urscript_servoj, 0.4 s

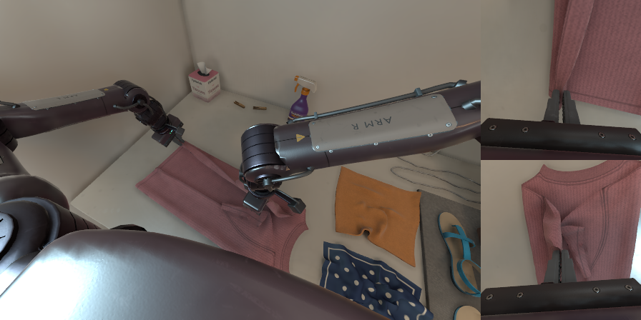R joints 110 0 -110 114 -70 3 125, 346 42 126, 16 -4 -99, -96 21 -17, 2. L joints 88 77 -106 93 -53 -2 3, 510 437 54, 30 -7 -95, -93 20 -31, 5. Torso joints 707. Base. Head 20 54. Camera 124 28 628, 55 20 -81, 34 -94 0
servoj([1.9265, -0.0076, -1.9145, 1.9886, -1.2141, 0.0503, 2.1857]) # right
rq_move(251) # right
servoj([1.5298, 1.3384, -1.8579, 1.6152, -0.9312, -0.0422, 0.0481]) # left
rq_move(243) # left
set_torso([0.707])
set_base([0.000, 0.000, 0.0000])
set_head([0.3497, 0.9474])

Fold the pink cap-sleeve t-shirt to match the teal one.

servoj([1.8692, -0.1022, -1.9325, 2.0242, -1.2226, -0.0413, 2.3117]) # right
rq_move(255) # right
servoj([1.5008, 1.3991, -1.8670, 1.6755, -0.8511, -0.0738, 0.0289]) # left
rq_move(239) # left
set_base([0.000, 0.000, -0.0001])
